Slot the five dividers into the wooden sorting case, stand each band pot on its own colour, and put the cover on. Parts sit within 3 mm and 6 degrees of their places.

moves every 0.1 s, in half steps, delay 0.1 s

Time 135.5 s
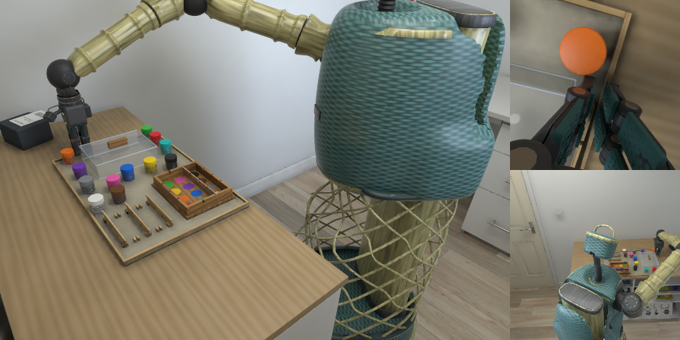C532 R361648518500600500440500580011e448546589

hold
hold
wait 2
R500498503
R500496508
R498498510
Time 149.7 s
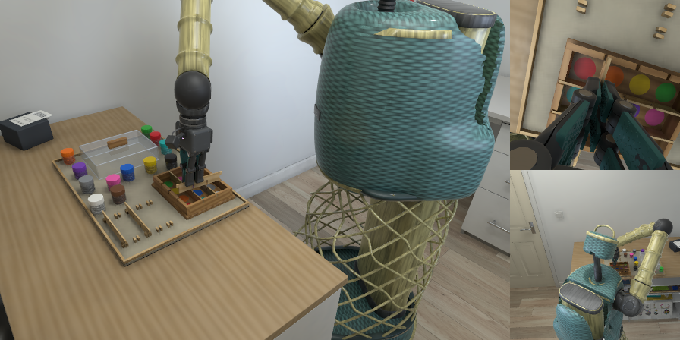C532 R459636457494600495437500578002e467502553

R497512500
R500512500
R501510499
R501510499
R500510500
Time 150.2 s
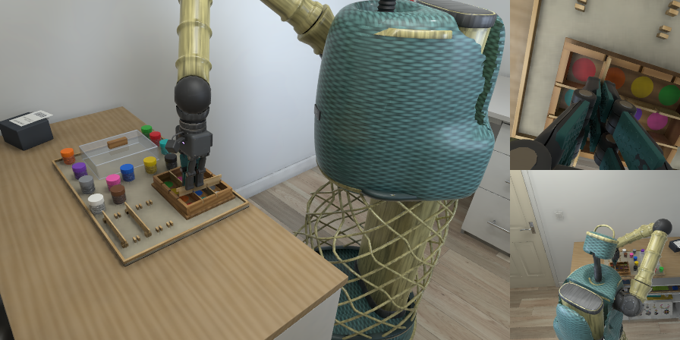C532 R458639457494600495437500578002e466504552

R501508501
R503506503
R503510503501500499500
R500510500503500497500
R499512499503500495500
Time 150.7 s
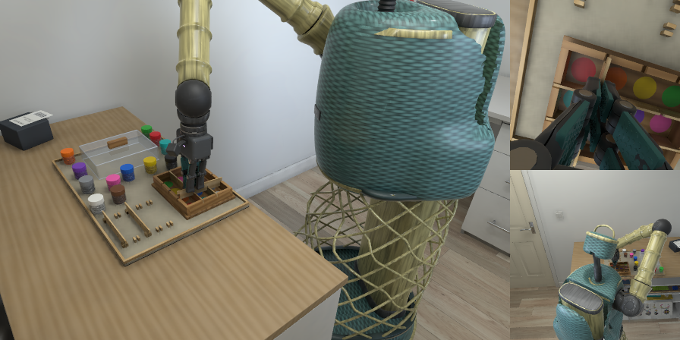C532 R459642457494600496437500578002e466505551

R499512499503500495500
R499512499505500493500
R497510497506500495500
R499510499504500496500
R500508500
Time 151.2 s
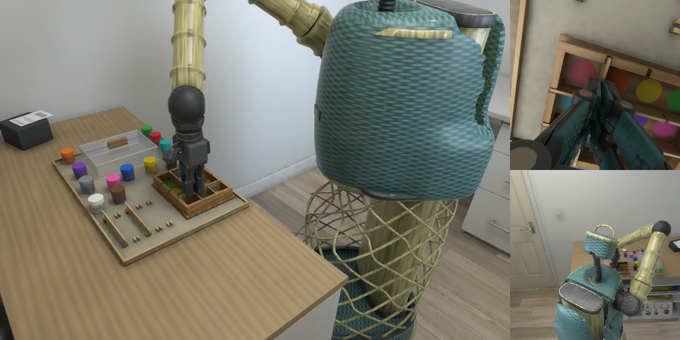C532 R458645457500600500437500578002e463510550

R500506500
hold
hold
R500502500500500500510
R500502500500500500507
hold
